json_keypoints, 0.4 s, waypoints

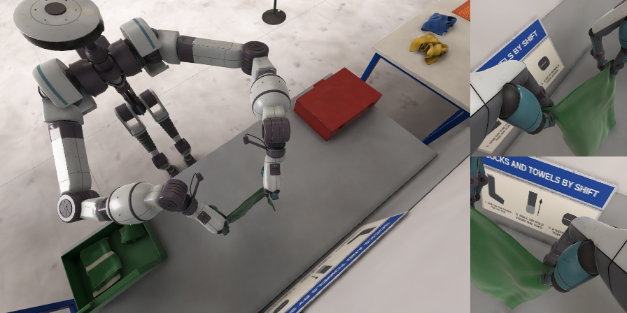R 851 39 1086, 9 30 -95, 99 6 11, 0, tips 21 46 154, 30 65 156, 6 64 155. L 870 234 1147, 6 -11 -99, -85 52 -10, 0, tips 19 -48 154, 30 -62 155, 6 -61 154. Base. Camera 1030 34 1988, -38 20 -90, 59 80 -7
{"right": {"points": [840.2, 3.3, 1200.6, 840.8, 38.3, 1085.4, 860.7, 39.5, 1087.5], "thumb": [20.6, 45.6, 153.7], "index": [30.1, 65.0, 155.5], "middle": [5.9, 64.2, 154.8]}, "left": {"points": [862.8, 246.8, 1266.0, 861.1, 239.1, 1145.8, 878.1, 228.7, 1147.9], "thumb": [18.8, -48.0, 153.5], "index": [29.8, -62.1, 154.7], "middle": [5.8, -61.2, 153.7]}, "base": [0.0, 0.0, 0.000]}

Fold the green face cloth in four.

{"right": {"points": [859.0, -6.6, 1216.3, 860.9, 16.1, 1098.1, 880.7, 18.3, 1100.5], "thumb": [25.3, 79.8, 139.2], "index": [28.2, 40.5, 144.4], "middle": [6.7, 53.6, 149.1]}, "left": {"points": [869.4, 236.6, 1251.1, 872.0, 227.0, 1131.1, 890.5, 220.0, 1133.7], "thumb": [24.9, -82.0, 139.0], "index": [28.4, -39.1, 144.4], "middle": [6.7, -52.5, 149.3]}, "base": [0.0, 0.1, 0.000]}
